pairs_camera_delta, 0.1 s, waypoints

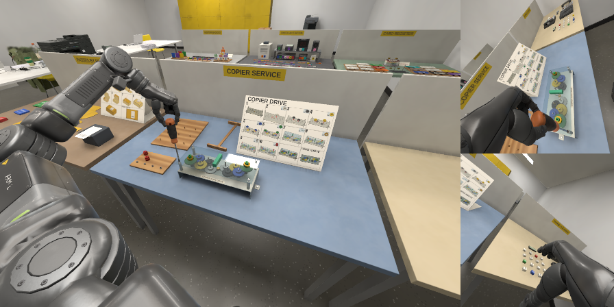R 575 283 213, 26 47 84, 50 -81 30, 96, tips 15 -12 123, 21 106 124, 4 106 125, -13 107 122, -28 104 102. L -214 -112 613, 2 77 64, -96 18 -19, 12, tips 15 -27 124, 15 -62 125, 7 -45 62, -11 -43 56, -22 -42 51. Base. Head 37 38. Camera 590, -2 -77 -64

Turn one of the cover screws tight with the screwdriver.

R: position x=+0 y=+0 z=+0 rotation rx=+0.3 ry=+0.3 rz=-0.5 thumb thumb_x=+0 thumb_y=+0 thumb_z=+0 ring ring_x=+0 ring_y=+0 ring_z=+0 | L: position x=+0 y=-1 z=-1 rotation rx=+0.0 ry=-0.1 rz=-0.6 grip=-12 thumb thumb_x=+1 thumb_y=-9 thumb_z=-2 index index_x=+1 index_y=+8 index_z=-3 middle middle_x=+0 middle_y=+0 middle_z=+1 ring ring_x=+1 ring_y=+0 ring_z=+1 little little_x=+1 little_y=+1 little_z=+0 | base forward=+0 left=+0 turn_left=+0.0 | head pan=-0.5 tilt=+0.3
